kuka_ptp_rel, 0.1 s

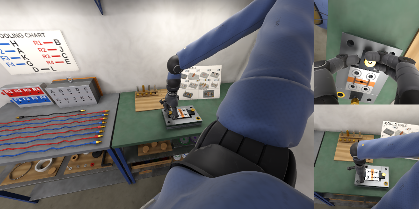R joints -10 122 -8 139 -54 7 163, 432 -493 68, 0 0 -100, 93 -36 0, 23, tips 0 -29 159, 15 5 149, -15 29 161. Torso joints 663. Base. Head -44 40. Camera 113 -62 608, 55 -53 -65, -69 -72 0

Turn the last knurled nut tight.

PTP_REL {A1 -0.06, A2 0.00, A3 0.04, A4 -0.06, A5 0.00, A6 0.03, A7 -0.02}
GRIP(38.3)
SET_index({index_x 0.0, index_y 5.9, index_z 1.7})
